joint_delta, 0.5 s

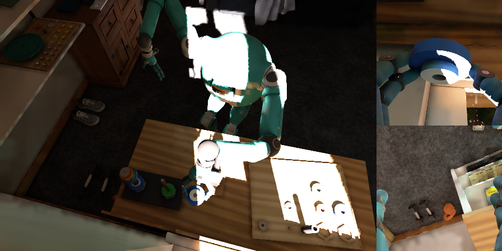R joints 89 146 -77 144 109 -69 -72, 225 -435 190, -1 -1 -100, 0 100 -1, 126, tips 0 -75 146, 12 74 147, -12 74 147. L joints 100 46 -37 76 51 -101 -35, 699 199 299, 49 9 -87, -29 95 -6, 63, tips 0 43 145, 12 -40 147, -12 -34 147. Torso joints 403. Base. Camera 833 299 1181, -37 -30 -88, -56 82 -4

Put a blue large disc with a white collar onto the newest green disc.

R500501499500500501499500t500500500i500500500m500500500 L620354464333480528454485t500474494i500525495m500517496 B500500500
